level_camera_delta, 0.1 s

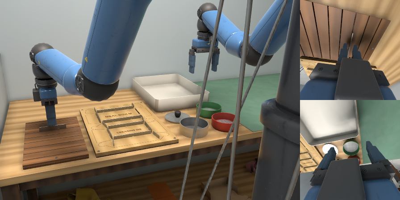R 223 294 1155, 0 100 0, 95 0 33, 94. L -328 409 885, 1 100 0, -35 0 94, 18. Base. Camera 446, 0 35 94, 100 -1 0

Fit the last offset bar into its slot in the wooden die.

R500500500 L501511501 B500500500
